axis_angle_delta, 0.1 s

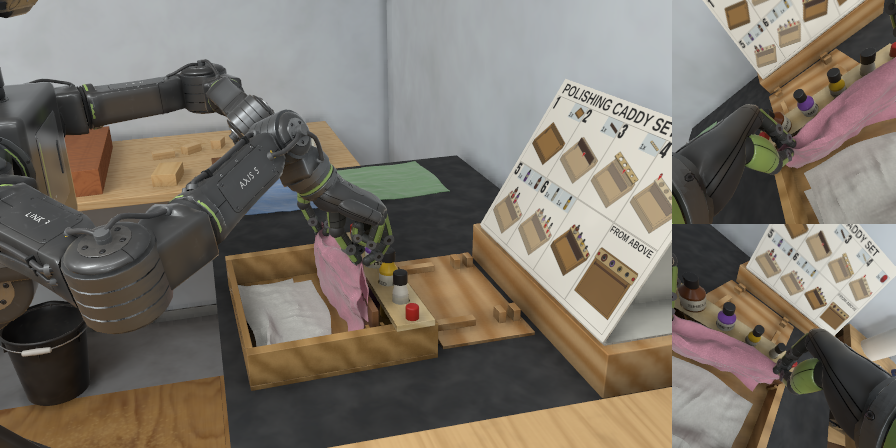R 534 -231 155, -1 6 -100, 100 4 -1, 0, tips 12 46 121, 22 45 124, 6 60 123, -10 43 56, -22 42 50. L 523 -29 122, 0 -5 -100, -100 -2 0, 0, tips 15 -37 123, 25 -48 125, 5 -55 123, -10 -43 56, -22 -42 51. Base. Camera 332 -1124 591, 18 91 -39, 98 -21 -5

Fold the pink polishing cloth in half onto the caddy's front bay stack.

right position: -0.7 0.0 -0.7; rotation: 0.26 -0.93 0.27 0.1; thumb: 0.5 0.8 -0.3; index: -0.2 -0.8 -0.4; middle: 0.0 -0.1 0.0; ring: 0.0 0.0 0.0; little: 0.1 0.0 0.0
left position: -0.8 0.0 -0.4; thumb: 0.1 -1.4 -0.5; index: -0.5 1.0 -0.4; middle: 0.0 0.3 -0.1; ring: 0.0 0.0 0.0; little: 0.0 0.0 0.0
base: 0.0 0.0 0.0
